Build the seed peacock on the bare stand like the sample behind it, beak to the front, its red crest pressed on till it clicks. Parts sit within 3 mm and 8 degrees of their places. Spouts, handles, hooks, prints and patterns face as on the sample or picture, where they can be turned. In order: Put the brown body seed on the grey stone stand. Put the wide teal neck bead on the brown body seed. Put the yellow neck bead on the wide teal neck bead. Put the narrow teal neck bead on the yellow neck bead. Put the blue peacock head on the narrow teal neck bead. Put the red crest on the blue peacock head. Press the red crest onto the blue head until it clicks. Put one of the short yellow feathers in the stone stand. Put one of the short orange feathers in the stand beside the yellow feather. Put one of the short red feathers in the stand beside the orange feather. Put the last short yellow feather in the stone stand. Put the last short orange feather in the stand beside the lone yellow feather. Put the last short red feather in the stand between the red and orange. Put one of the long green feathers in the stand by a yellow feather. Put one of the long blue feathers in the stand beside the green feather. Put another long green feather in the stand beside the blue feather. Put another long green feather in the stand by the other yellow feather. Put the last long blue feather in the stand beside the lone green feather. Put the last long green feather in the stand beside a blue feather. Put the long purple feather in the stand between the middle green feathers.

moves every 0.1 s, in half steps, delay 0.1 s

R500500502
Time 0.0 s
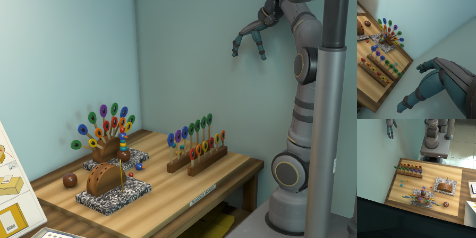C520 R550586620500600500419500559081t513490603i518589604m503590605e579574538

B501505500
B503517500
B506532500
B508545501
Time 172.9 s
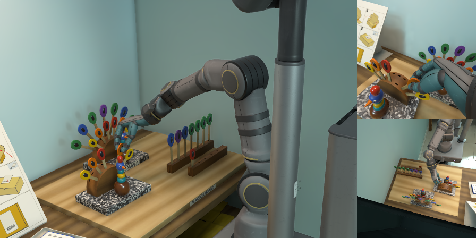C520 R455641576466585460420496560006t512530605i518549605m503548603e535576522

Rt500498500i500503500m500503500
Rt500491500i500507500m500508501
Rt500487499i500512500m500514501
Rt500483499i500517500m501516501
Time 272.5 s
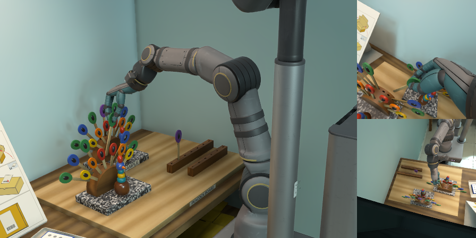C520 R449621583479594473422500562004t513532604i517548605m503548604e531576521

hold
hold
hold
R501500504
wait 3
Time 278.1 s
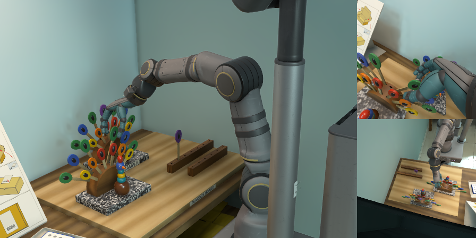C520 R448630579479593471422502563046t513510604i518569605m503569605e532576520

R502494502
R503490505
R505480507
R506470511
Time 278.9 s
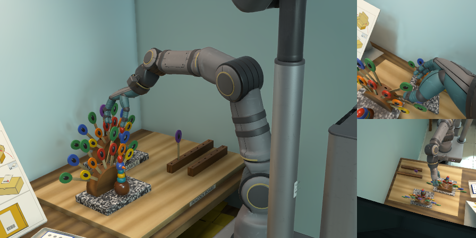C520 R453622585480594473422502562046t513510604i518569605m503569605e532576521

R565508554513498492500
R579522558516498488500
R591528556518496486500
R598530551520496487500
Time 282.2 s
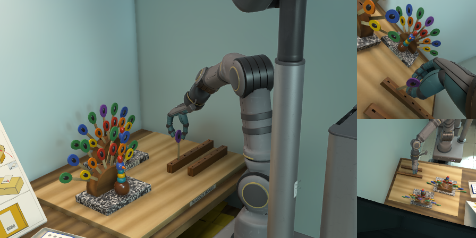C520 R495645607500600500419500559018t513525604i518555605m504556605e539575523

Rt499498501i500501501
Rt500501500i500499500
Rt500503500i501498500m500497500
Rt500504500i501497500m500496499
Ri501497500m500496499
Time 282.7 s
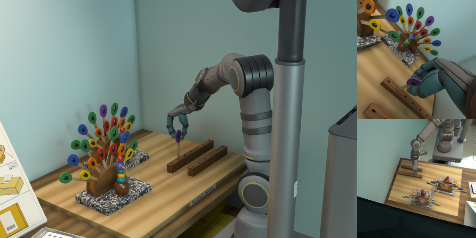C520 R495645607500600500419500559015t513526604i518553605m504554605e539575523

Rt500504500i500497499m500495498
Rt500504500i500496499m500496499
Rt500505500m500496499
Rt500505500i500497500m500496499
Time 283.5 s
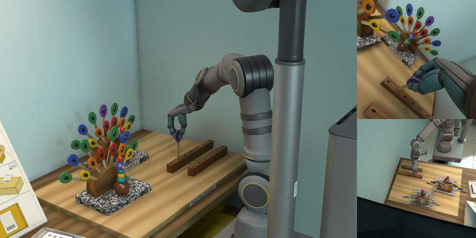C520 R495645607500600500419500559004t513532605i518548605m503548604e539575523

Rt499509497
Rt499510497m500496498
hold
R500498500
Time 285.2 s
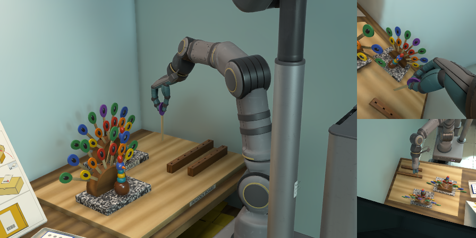C520 R479620607500600500420500560003t512532605i517548604m503548604e533576524

R390454466500502500500
R391462456
R395472446
R400484435500502502500
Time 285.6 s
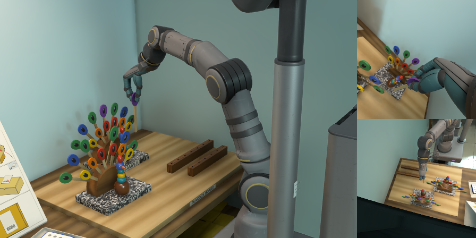C520 R458611601501600500420501561003t512532605i517548604m503548604e523579524

R410494424
R426508412500502500500
R443522407
R465532410
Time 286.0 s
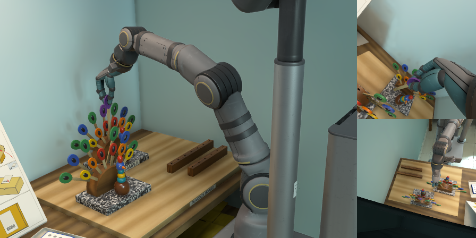C520 R441612584501600500421501562003t512532605i517548604m503548604e521580519

R481534419500500502500
R497530439
R502522460
R503512480
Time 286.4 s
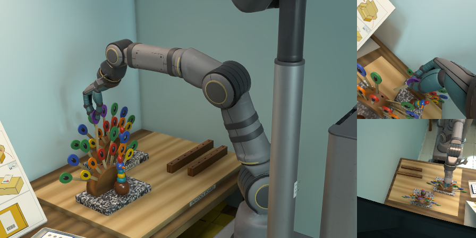C520 R439617572500600500421500562003t512532605i517548604m503548604e527577515

hold
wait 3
R502500502
R501500504500502500500
R501498504
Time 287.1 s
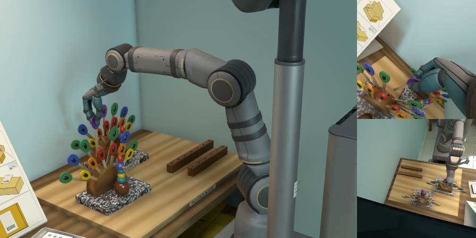C520 R439618571500600500421500562003t512532605i517548604m503548604e527577515

hold
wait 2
R502502500
R504504499498500498500
R505508497
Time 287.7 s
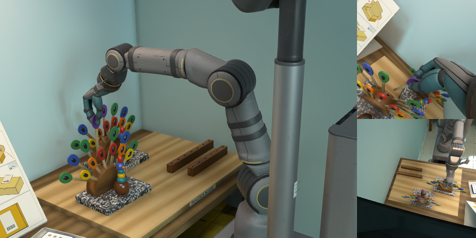C520 R439618571500600500422500562003t512532605i517548604m503548604e527577515

R505510495499500496500
R505510495
R505508495498500498500
R507508497498500498500
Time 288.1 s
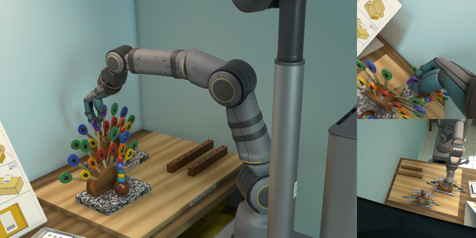C520 R440620569502600499422502562003t512532605i517548604m503548604e528577515

R507508497496500497500
R505508497
R502508498498500498500
R500506502
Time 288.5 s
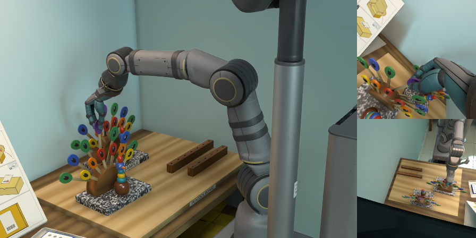C520 R441622568503600497422504562003t512532605i517548604m503548604e528576515

R499506504
hold
R502504502
R500504502
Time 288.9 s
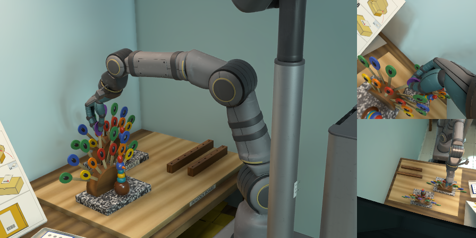C520 R441623569504600497422505562003t512532605i517548604m503548604e528577515

R500504502
R500504502
R502504502
R500506502
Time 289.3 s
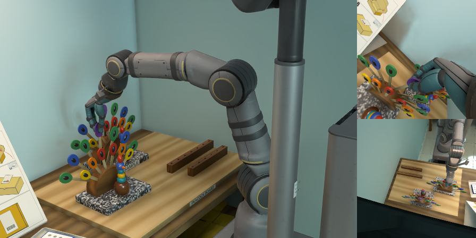C520 R441624569504600497422504562003t512532605i517548604m503548604e528577515

R500510502
R500512502
R500512502
R500510502
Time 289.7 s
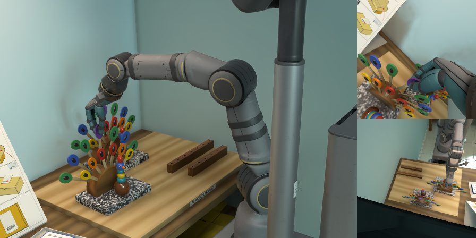C520 R441626569504600497422505562003t512532605i517548604m503548604e528577515

R498512502
R500512502
R500512502
R500508502
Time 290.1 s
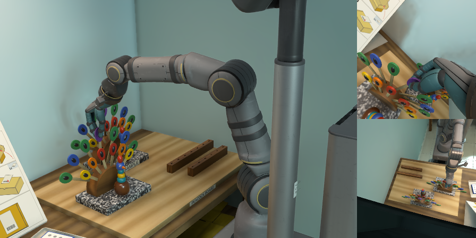C520 R440628569504600497422505562003t512532605i517548604m503548604e527577515

hold
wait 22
Rt500504499i500496499m500497499
Rt500502500i500499500m500499500
Rt500499500i500501500m500501500
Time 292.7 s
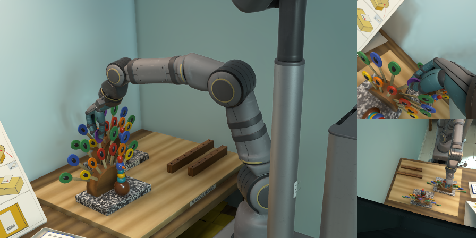C520 R440628569504600497422505562004t512532605i517548605m503548604e527577515

Ri500502500m500502500
Rt500499500i500502500m500502500
Rt500498500i500503500m500503500
Rt500493499i500506500m500506500
Rt500487499i500512500m500512500
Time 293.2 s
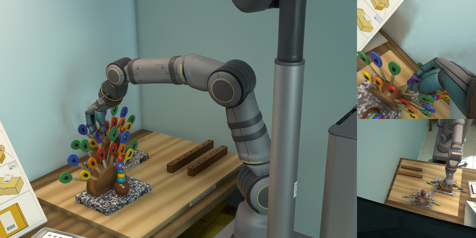C520 R440628569504600497422505562011t512529605i517552605m503552604e527577515

Rt500483499i500517501m500515501
Rt500481500i500519501m501519501
Rt501481500i500519500m501519501
Rt501481500i500519500m501520500
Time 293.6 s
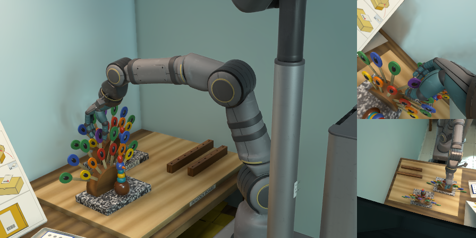C520 R440628569504600497422505562046t512512605i517570606m503569605e527577515

Rt501482499i500515499m500517500
Rt500486498i500509498
Ri500504499
hold
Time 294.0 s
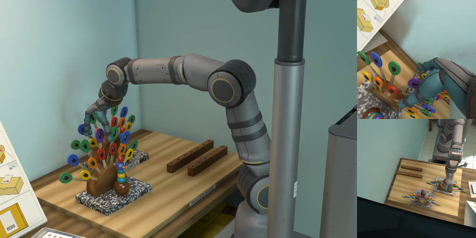C520 R440628569504600497422505562081t513491603i517587605m503589605e527577515

hold
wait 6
R500498502
R500496502
R500492502
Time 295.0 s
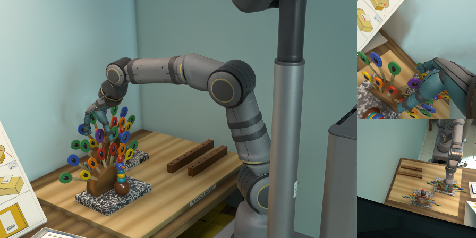C520 R440628569504600497422505562081t513489603i518588605m503589605e527577515

R500488500
R500478502
R500468502
R504456501
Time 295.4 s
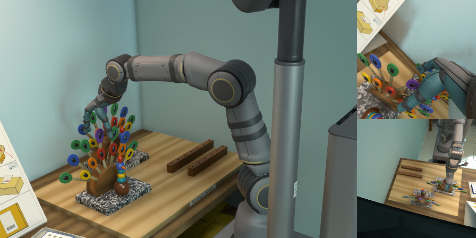C520 R440623569504600497422504562081t513489603i518588605m503589605e527577515

R508448497
R520438489
R531432482
R546426472
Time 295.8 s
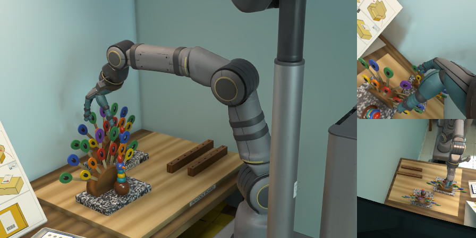C520 R444612566503600497422504562081t513489603i518588605m503589605e531576515

R555422466
R556426462
R548436464
R534454473
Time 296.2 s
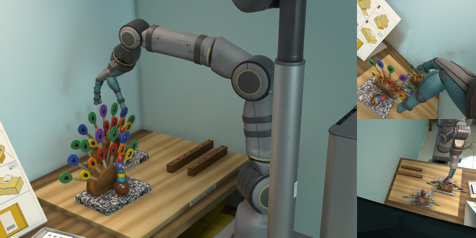C520 R454599559503600498422504562081t513489603i518588605m503589605e543574517

R523470483
R511484492
hold
hold
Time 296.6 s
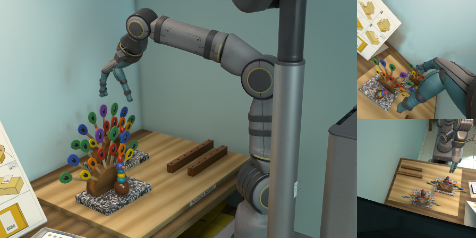C520 R456596558504600497422504562081t513489603i518588605m503589605e545574518

hold
hold
hold
hold
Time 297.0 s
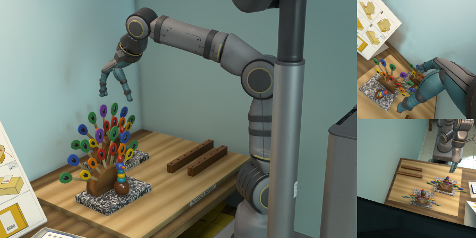C520 R456596558504600497422505562081t513489603i518588605m503589605e545574517

hold
hold
hold
